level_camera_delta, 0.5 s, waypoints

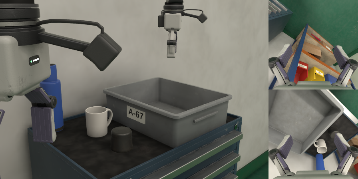R 124 159 955, 0 100 0, -17 0 -99, 96. L -117 158 269, 0 100 0, -17 0 -99, 96. Camera 435, 0 28 96, 100 0 0

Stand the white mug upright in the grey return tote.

R477512499500498500500 L500500500
